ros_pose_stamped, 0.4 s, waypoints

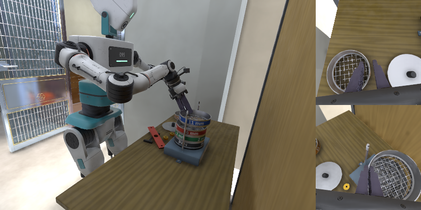R 526 73 955, 47 30 -83, 54 -84 0, 4. L 437 367 842, 50 3 -87, 6 -100 0, 26. Base. Camera 657 -741 1224, -34 89 -30, 92 38 7
right_pose: {position: {x: 0.5256, y: 0.0734, z: 0.9549}, orientation: {x: -0.917, y: -0.271, z: -0.281, w: 0.082}}
right_gripper: {position: 0.0037}
left_pose: {position: {x: 0.4366, y: 0.3670, z: 0.8419}, orientation: {x: -0.966, y: -0.030, z: -0.257, w: 0.010}}
left_gripper: {position: 0.0259}
base: {forward: 0.0000, left: 0.0000, turn_left: 0.000}

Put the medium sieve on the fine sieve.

right_pose: {position: {x: 0.5128, y: 0.0754, z: 0.9525}, orientation: {x: -0.915, y: -0.279, z: -0.279, w: 0.084}}
right_gripper: {position: 0.0000}
left_pose: {position: {x: 0.4366, y: 0.3671, z: 0.8420}, orientation: {x: -0.966, y: -0.030, z: -0.257, w: 0.010}}
base: {forward: 0.0001, left: -0.0001, turn_left: 0.000}
